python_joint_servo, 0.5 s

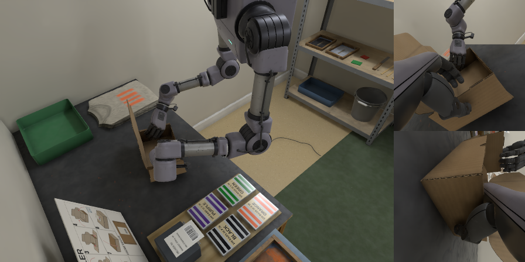R joints -11 -6 94 45 -54 -125, 420 -115 26, 67 3 -74, 0 100 3, 3, tips 10 39 122, 21 57 123, 5 58 125, -12 59 121, -31 60 109. L joints 0 10 102 63 -93 -78, 380 157 122, 1 -28 -96, -4 96 -28, 41, tips 15 -19 125, 23 -75 125, 5 -74 125, -13 -74 122, -34 -75 110. Torso joints 612. Base. Camera 382 862 978, -14 -70 -70, -97 25 -6
right.servo_j([-0.192, -0.104, 1.641, 0.791, -0.937, -2.187])
right.gripper.move(0.003)
right.move_thumb(0.010, 0.039, 0.122)
right.move_index(0.021, 0.057, 0.123)
right.move_middle(0.005, 0.058, 0.125)
right.move_ring(-0.012, 0.059, 0.121)
right.move_little(-0.031, 0.060, 0.109)
left.servo_j([-0.006, 0.168, 1.784, 1.096, -1.630, -1.359])
left.gripper.move(0.041)
left.move_thumb(0.015, -0.019, 0.125)
left.move_index(0.023, -0.075, 0.125)
left.move_middle(0.005, -0.074, 0.125)
left.move_ring(-0.013, -0.074, 0.122)
left.move_little(-0.034, -0.075, 0.110)
torso.move(0.612)
base.move(0.000, 0.000, 0.000)

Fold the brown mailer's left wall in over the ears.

right.servo_j([-0.193, -0.103, 1.633, 0.796, -0.931, -2.195])
right.gripper.move(0.000)
right.move_thumb(0.020, 0.070, 0.106)
right.move_index(0.020, 0.044, 0.117)
right.move_middle(0.005, 0.047, 0.120)
right.move_ring(-0.012, 0.054, 0.120)
right.move_little(-0.031, 0.058, 0.109)
left.servo_j([-0.003, -0.059, 1.849, 0.846, -1.720, -1.339])
left.gripper.move(0.037)
left.move_thumb(0.016, -0.022, 0.124)
left.move_ring(-0.013, -0.074, 0.121)
